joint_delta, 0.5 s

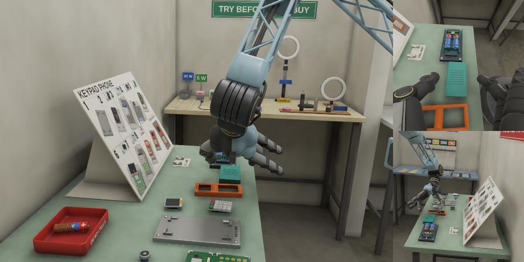R joints 47 45 51 121 104 -84 71, 540 -251 64, -24 -67 -70, -94 34 0, 87, tips 0 -57 176, 30 123 158, 0 54 178, -30 125 157. Torso joints 475. Camera 834 568 387, -22 -94 -27, -97 22 2

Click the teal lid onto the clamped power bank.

R505523489500476511508488t500507500i500501498m500492500r500500500 T501
